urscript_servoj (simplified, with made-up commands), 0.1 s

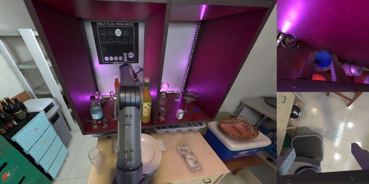R joints -13 -11 2 93 -22 93 11, 334 -269 505, 17 -1 -99, 0 -100 1, 110. L joints 28 19 -43 53 36 85 -73, 403 631 467, 53 -6 -85, -11 -99 0, 29. Torso joints 590. Base. Head 58 30. Camera 20 78 839, 46 73 -50, 84 -54 0
right: servoj([-0.2321, -0.1957, 0.0289, 1.6284, -0.3786, 1.6225, 0.1915])
right: rq_move(0)
left: servoj([0.4911, 0.3326, -0.7439, 0.9163, 0.6212, 1.4764, -1.2682])
left: rq_move(189)
set_torso([0.590])
set_base([0.000, 0.000, 0.0000])
set_head([1.0048, 0.5198])

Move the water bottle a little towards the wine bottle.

left: servoj([0.4873, 0.3307, -0.7444, 0.9195, 0.6182, 1.4751, -1.2666])
left: rq_move(126)
set_head([1.0036, 0.5194])
